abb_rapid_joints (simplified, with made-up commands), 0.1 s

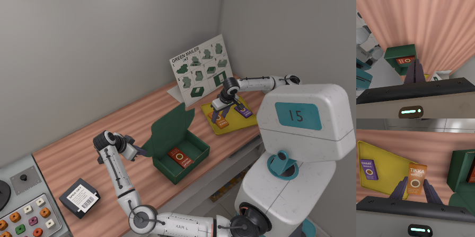R joints 99 49 -86 107 89 -96 72, 481 -231 103, 17 -5 -98, 25 97 -1, 54. L joints 87 38 -63 59 108 -99 -65, 573 202 157, -3 -57 -82, 100 -3 -2, 2. Torso joints 309. Base. Camera 2 571 1108, 47 -48 -74, -72 -69 0
T_ROB_R: MoveAbsJ [99.0,48.7,-85.7,106.5,89.0,-96.1,71.7], v10, fine, tool0;
T_ROB_R: g_MoveTo 53.8;
T_ROB_L: MoveAbsJ [87.2,37.8,-62.6,58.9,108.1,-98.9,-65.0], v10, fine, tool0;
T_ROB_L: g_MoveTo 2.0;
Set_torso [308.6];
Set_base [0.0,0.0,0.0];

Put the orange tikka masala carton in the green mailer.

T_ROB_R: MoveAbsJ [99.4,41.1,-83.9,105.6,90.8,-97.1,73.2], v400, fine, tool0;
T_ROB_R: g_MoveTo 51.8;
T_ROB_L: MoveAbsJ [87.2,37.7,-62.6,58.8,108.0,-98.9,-65.0], v10, fine, tool0;
T_ROB_L: g_MoveTo 0.0;
Set_base [0.0,0.1,0.0];
